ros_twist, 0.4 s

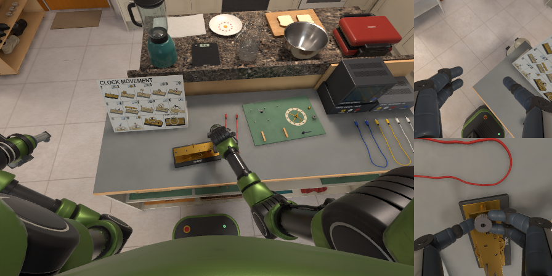R 515 -82 70, 0 0 -100, -100 -5 0, 17, tips 0 -19 130, 12 16 131, -12 15 131. L 388 536 415, 39 38 -84, 70 -71 0, 67, tips 0 43 145, 12 -41 147, -12 -41 147. Base. Camera 95 -3 1002, 44 -3 -90, -7 -100 0

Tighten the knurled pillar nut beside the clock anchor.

right_twist: {linear: {x: 0.000, y: 0.000, z: -0.001}, angular: {x: 0.00, y: 0.01, z: -0.27}}
right_gripper: {position: 0.000}
right_thumb: {thumb_x: 0.000, thumb_y: 0.014, thumb_z: -0.009}
right_index: {index_x: 0.000, index_y: -0.012, index_z: -0.007}
right_middle: {middle_x: 0.000, middle_y: -0.011, middle_z: -0.006}
left_twist: {linear: {x: 0.001, y: 0.000, z: 0.000}, angular: {x: 0.00, y: 0.00, z: 0.00}}
left_gripper: {position: 0.066}
left_thumb: {thumb_x: 0.000, thumb_y: 0.000, thumb_z: 0.000}
left_index: {index_x: 0.000, index_y: 0.000, index_z: 0.000}
left_middle: {middle_x: 0.000, middle_y: 0.000, middle_z: 0.000}
cmd_vel: {linear: {x: 0.000, y: 0.000}, angular: {z: 0.000}}
